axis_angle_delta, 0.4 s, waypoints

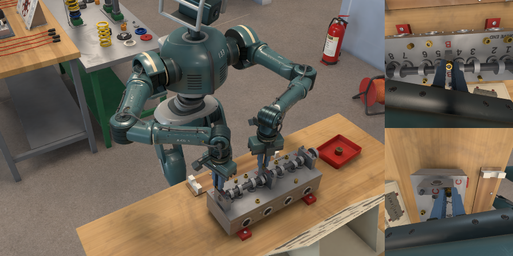R 493 -186 179, 0 0 -100, -97 -24 0, 12. L 492 2 178, 0 0 -100, 28 96 0, 12. Base. Camera 1218 -687 1162, -67 37 -64, 50 87 -2

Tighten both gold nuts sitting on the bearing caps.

right position: 0.0 0.0 -0.1; rotation: 0.00 0.00 -1.00 34.2; gripper: 2.2
left position: 0.0 0.0 0.0; rotation: 0.00 0.01 -1.00 34.1; gripper: 2.7
base: 0.0 0.0 0.0
